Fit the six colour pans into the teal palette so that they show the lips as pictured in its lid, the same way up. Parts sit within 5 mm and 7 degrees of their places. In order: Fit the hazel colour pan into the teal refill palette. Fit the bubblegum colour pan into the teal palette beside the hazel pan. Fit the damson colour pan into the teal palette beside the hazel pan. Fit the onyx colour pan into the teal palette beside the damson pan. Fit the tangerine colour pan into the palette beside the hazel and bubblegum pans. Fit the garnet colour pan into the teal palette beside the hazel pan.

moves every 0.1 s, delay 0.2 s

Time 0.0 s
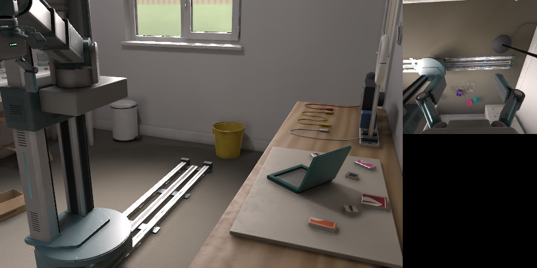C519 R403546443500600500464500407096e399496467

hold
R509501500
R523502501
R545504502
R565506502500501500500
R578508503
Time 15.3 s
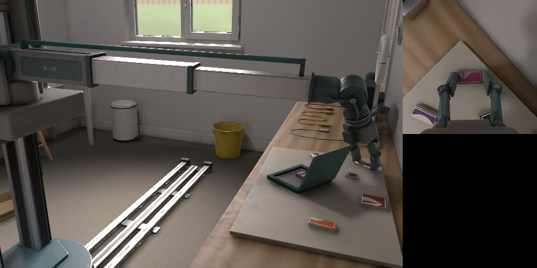C519 R619604498536591519547500412052e574551493

R485480495500536500500
R477480492500554500500
R470482489500563500500
R466487488500566500500
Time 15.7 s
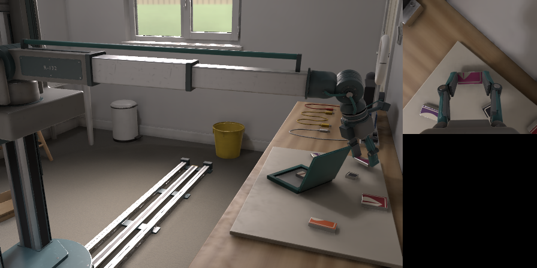C519 R616599497539592510524500403052e568546499

R463492487500567500500
R461495487499568500500
R460497487499568500500
R460499488499568500500
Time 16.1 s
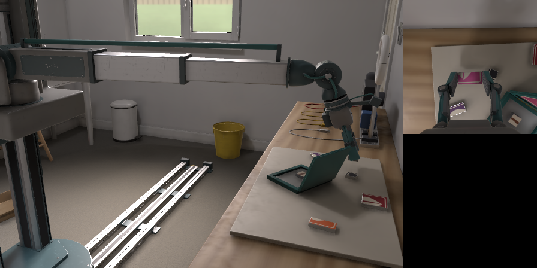C519 R604595492535592480449500414052e559542510

R459501488500568500500
R460503489500568500500
R461505490500568500500
R463507491500568501500
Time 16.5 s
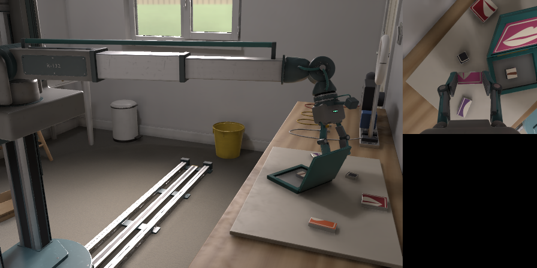C519 R590594488510591461403500477052e560542515

R465510492500568501500
R471510493500562501500
R478510495500550501500
R486507497500534500500
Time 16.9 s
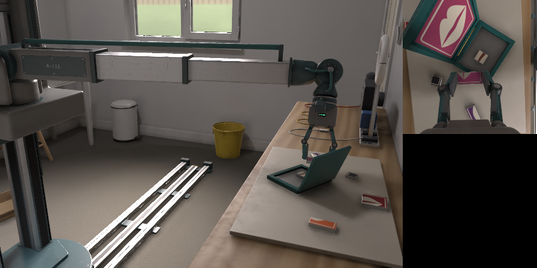C519 R578597484479591465416501554052e566545508

R493504499500518500500
hold
hold
hold
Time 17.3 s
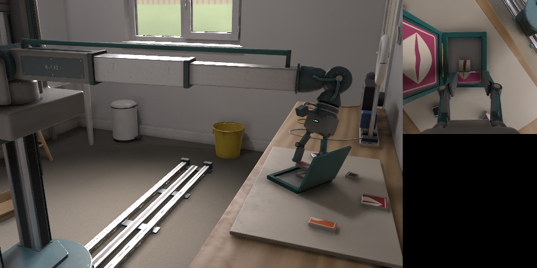C519 R573599483467591476442500582052e567547503

R501500501
R501501501
R502502501
R501504501
R501505500
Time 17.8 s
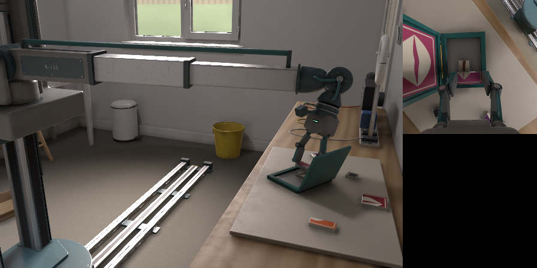C519 R573599484467591476443500582052e568547503

R500506500
hold
R500503500501500500510
R500501500501500500507
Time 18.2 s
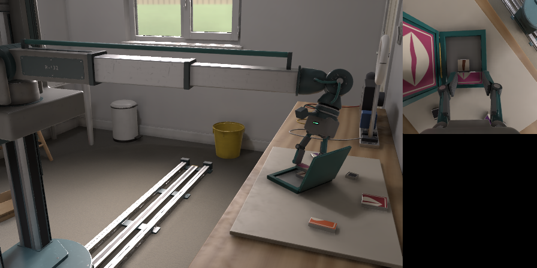C519 R573601484467591476442500582052e568548503

hold
R500500500500500500500
R500499501
R501492502500498499500
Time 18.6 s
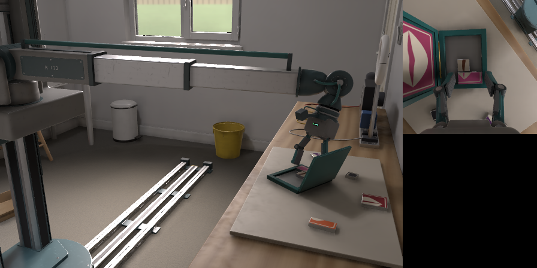C519 R573601484467591477442500582061e568549502

R503485506502493498500
R513483524507476493500
R524486545514458488478
R534494564520445485500
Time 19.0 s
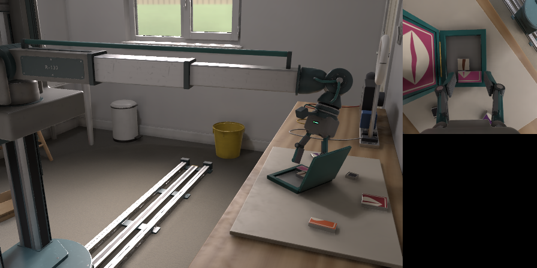C519 R575598486471593477435499576059e566544505

R537502571523442487500
R532509561521449491500
R524512545517459495500
R513510525511475497500
